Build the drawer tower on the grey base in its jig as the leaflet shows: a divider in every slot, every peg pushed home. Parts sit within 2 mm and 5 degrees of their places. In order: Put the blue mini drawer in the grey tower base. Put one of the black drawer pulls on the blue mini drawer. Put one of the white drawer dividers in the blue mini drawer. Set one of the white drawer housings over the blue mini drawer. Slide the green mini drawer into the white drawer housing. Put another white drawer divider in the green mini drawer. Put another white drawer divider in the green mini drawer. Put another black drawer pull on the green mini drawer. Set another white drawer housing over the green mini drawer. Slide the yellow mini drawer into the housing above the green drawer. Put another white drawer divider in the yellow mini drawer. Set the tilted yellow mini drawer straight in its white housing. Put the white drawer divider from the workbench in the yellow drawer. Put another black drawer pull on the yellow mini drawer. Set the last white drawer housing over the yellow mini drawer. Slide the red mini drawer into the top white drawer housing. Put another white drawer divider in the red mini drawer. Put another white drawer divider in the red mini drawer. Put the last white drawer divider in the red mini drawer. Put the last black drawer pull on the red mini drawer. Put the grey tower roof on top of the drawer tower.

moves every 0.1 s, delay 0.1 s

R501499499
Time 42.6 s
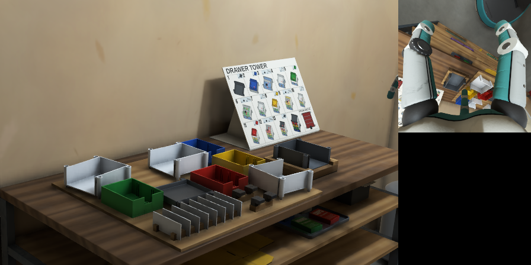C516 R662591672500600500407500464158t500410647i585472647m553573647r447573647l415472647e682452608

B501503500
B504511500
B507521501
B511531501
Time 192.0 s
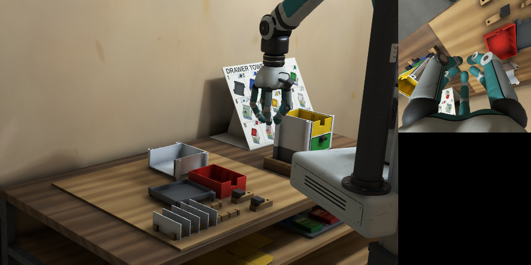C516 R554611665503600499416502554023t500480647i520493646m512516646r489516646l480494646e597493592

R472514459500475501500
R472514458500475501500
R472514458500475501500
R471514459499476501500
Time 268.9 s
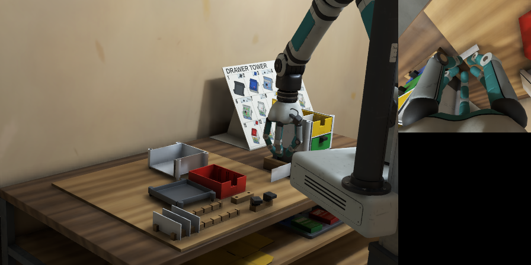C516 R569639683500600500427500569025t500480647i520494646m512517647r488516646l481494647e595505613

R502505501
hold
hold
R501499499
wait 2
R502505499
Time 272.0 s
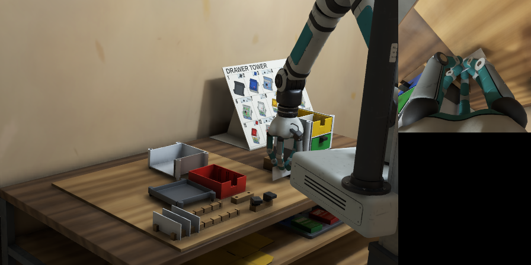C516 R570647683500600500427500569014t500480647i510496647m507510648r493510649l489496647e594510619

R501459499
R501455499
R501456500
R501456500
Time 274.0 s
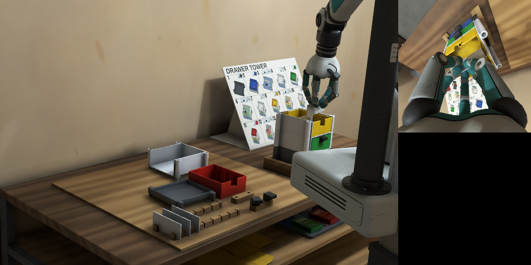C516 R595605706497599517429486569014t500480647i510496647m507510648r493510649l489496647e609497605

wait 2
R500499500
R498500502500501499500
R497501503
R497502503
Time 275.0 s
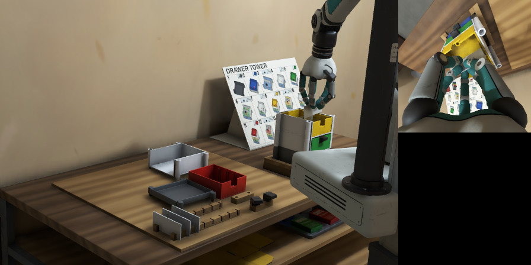C516 R593607707499599516429488570014t500480647i510496647m507510648r493510649l489496647e608499607

R498500496
R500501498498500502500
R502503501496500504500
R503504502495500505500
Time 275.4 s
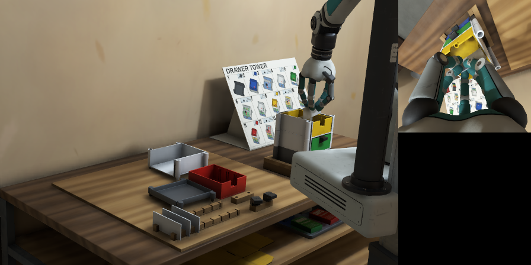C516 R593608707498599515429488570014t500480647i510496647m507510648r493510649l489496647e608499608

R504504502496500505500
R503504501498500503500
R502504500
R501504499
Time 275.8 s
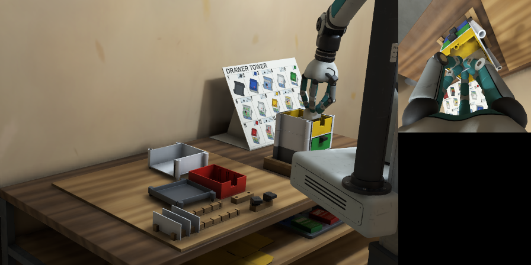C516 R594610708491599509430488571014t500480647i510496647m507510648r493510649l489496647e609502611

R501505499
R501505499
R502504499
R502504499
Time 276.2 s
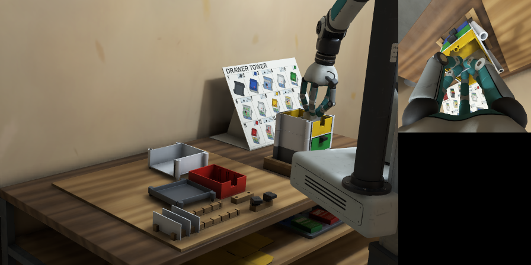C516 R594613707491599509430488571014t500480647i510496647m507510648r493510649l489496647e609502612

R501505499
R500505499
R500505499
R501505499
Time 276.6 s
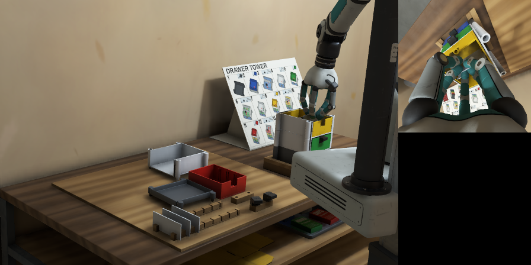C516 R594615707491599509430488571014t500480647i510496647m507510648r493510649l489496647e609503613

R501505499
R501504499
R501504499
R501504499
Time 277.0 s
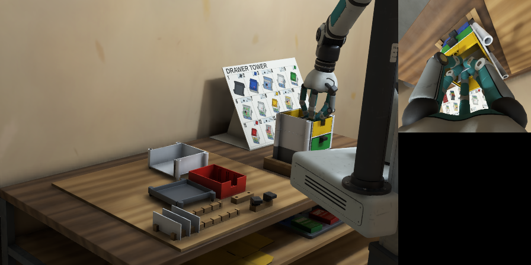C516 R594618707491599509430488571014t500480647i510496647m507510648r493510649l489496647e609504614

R500503499
hold
hold
Ri501500500m497495497r503494497l499500500
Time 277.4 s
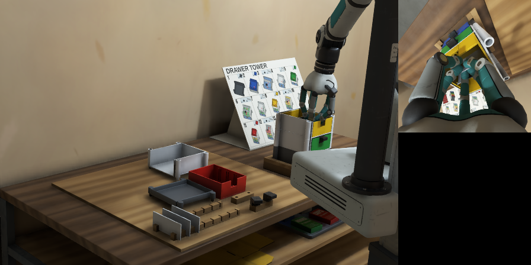C516 R594619707491599509430487571014t500480647i510496647m507510648r493510649l489496647e609504615

Rm499498499r501498499l499500500
R501500499i500501500m500501500r500501500l500501500
Rt500499500i500501500l500501500
Rt500498500i501501500m501501500r499501500l499501500
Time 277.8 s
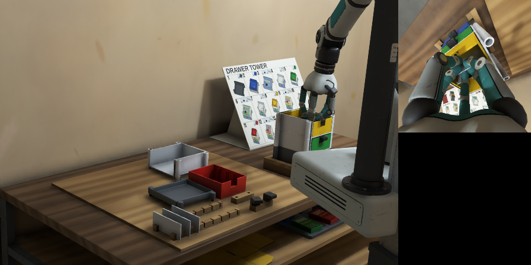C516 R594619707491599509430488571015t500480647i510495647m508511648r493511649l488495647e609504615

Rt500498500i502500500m501501500
Rt500497500i504500500m502502500r498502500l496500500
Rt500492500i509498500m505506499r495506499l491498500
Rt500487501i514497500m508509499r492510498l484496500
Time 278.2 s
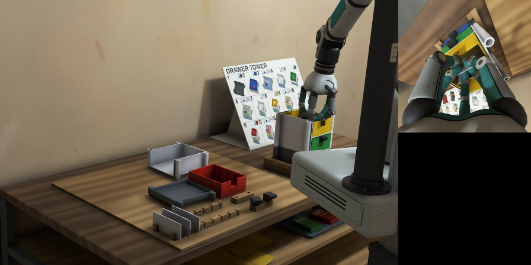C516 R594619707491599509430488571019t500478646i513495646m509513648r492513649l486495646e609504615

Rt500486501i513497500m507509499r492509498l486496500
Rt500488501i508498500r495506499l493498500
Rt500491501
Rt500501501m501502500r499501500
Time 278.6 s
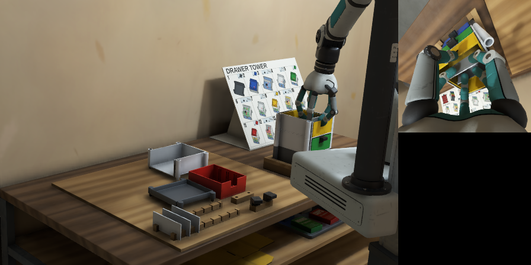C516 R594619707492599509430488571042t500465646i525492646m515521646r484521646l474492646e609504615

Rt500503501
Rt500505500
Rt500503499i498501499m498498499r502498499l502500499
Rt500512495i486504494m491488493r509488493l514504494
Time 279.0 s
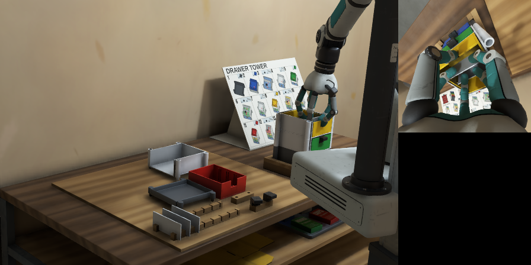C516 R594619707492599509430488571042t500466647i525492646m516521646r484522646l475492646e609504615

Rt500520491i476508487m484479486r516479486l524507487
Rt500522489i475508483m484478483r516478483l525508483
Rt500520490i486505491m489484488r511484489l514505491
Rt500519492i497501499m493488492r507489493l503501500
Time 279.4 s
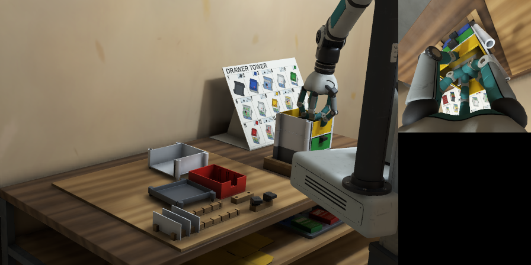C516 R594619707492599508430488571024t500468646i506498636m507512641r492512641l494498635e609504615

R500490500t500517493i499500501m494490494r505491494l500500501
R499480499t500515493i501500501m495492495r504492495l499500501
R495468493500500500500t500513495i503499502m497494496r503494497l497499502
R490461485t500506500i520494509m510512505r490512506l481494509
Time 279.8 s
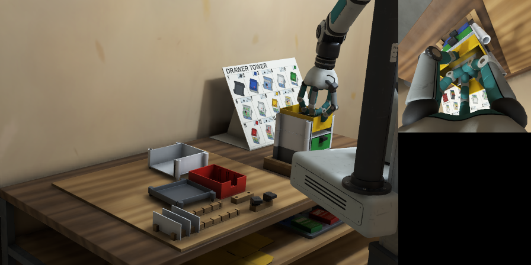C516 R594614707492599508430488571025t500467646i507497637m508512642r492512641l493498637e609503613

R482472471499500499500i521494510m512514507r488514507l479494510
R475490459m510512506r490512506
R472500455499500499500t500498501i506498502m502503501r498503501l494498502
R472503454498500499500i501500500l499500500
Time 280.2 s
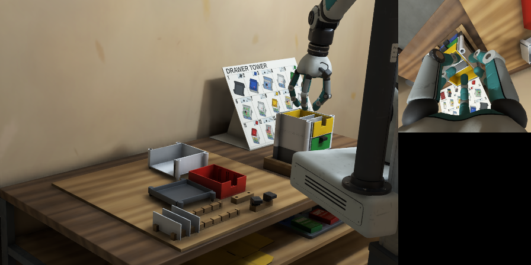C516 R585605693494600507430490571041t500473646i526491647m518524647r482524648l473491647e607496601

R474507454498500499500
R476511454498500499500
R478515454498500499500
R479519455498500499500
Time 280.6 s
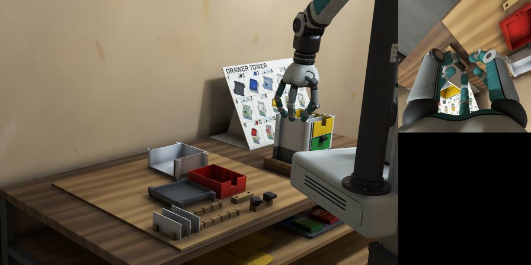C516 R573609672496600505430493571040t500472646i527491647m517523647r483523647l473492647e605491590

R481522456
R483524456498500499500
R484525456
R484526457498500500500
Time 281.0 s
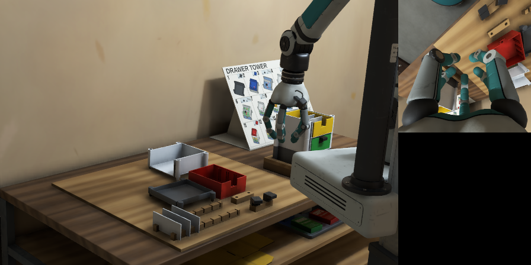C516 R564619652498600503430497571040t500472646i527492647m516523647r483523647l473492647e603490584

R484525457498500499500
R484526458
R488528467498500500500
R493529478
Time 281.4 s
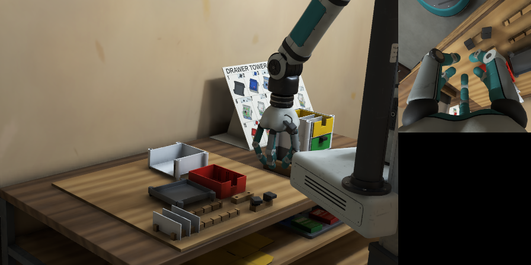C516 R557632633500600501430499571040t500472646i527492647m516523647r483523647l473492647e599490582

R497524489
R499516496
R501508499
hold
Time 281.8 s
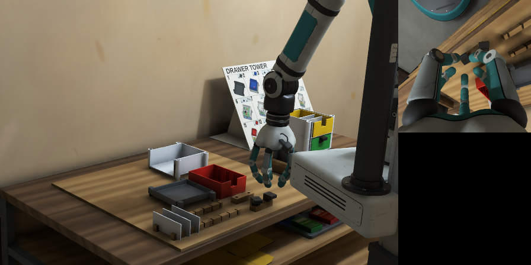C516 R555641629500600500430500571040t500472646i527492647m516523647r483523647l473492647e592493587

R501499500500500500500
hold
hold
Rt500491500i497501500m504505500r496505500l504501500
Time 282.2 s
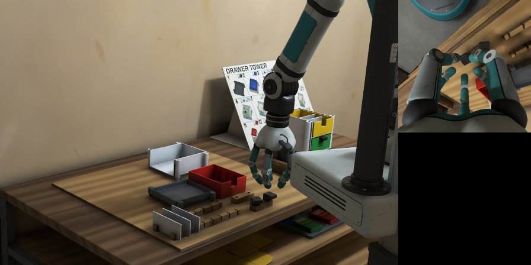C516 R555641629500600500430500571040t500472646i527492647m516523647r483523647l473492647e592493588

hold
hold
Rl501500500
Ri499500500
